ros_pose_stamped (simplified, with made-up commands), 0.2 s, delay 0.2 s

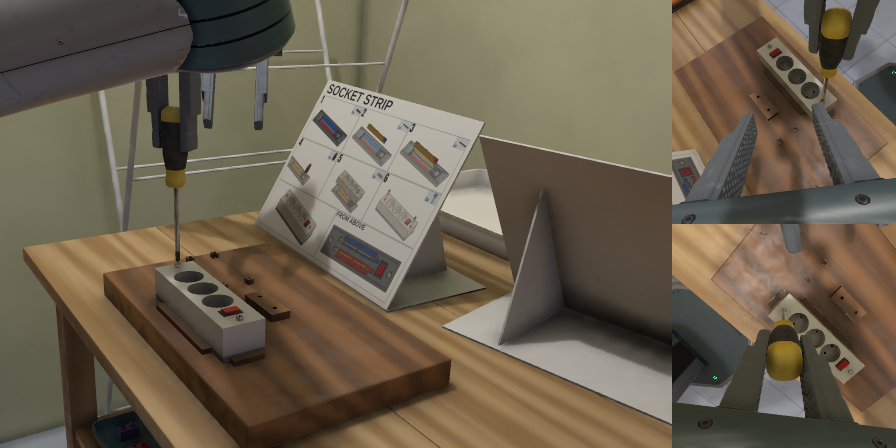R 515 -43 252, 0 0 -100, 68 -73 0, 29. L 613 18 263, -26 -61 -75, -92 39 0, 56. Base. Camera 276 -952 463, 44 84 -32, 89 -45 5
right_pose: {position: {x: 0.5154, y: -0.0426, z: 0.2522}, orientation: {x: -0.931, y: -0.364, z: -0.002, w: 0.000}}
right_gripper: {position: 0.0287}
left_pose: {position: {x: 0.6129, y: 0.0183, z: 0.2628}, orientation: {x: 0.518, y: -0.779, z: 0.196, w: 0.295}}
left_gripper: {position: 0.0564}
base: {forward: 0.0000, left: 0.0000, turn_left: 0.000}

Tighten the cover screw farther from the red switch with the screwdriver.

right_pose: {position: {x: 0.5163, y: -0.0427, z: 0.2457}, orientation: {x: -0.977, y: -0.211, z: -0.001, w: 0.000}}
right_gripper: {position: 0.0188}
left_pose: {position: {x: 0.6130, y: 0.0183, z: 0.2627}, orientation: {x: 0.518, y: -0.779, z: 0.195, w: 0.295}}
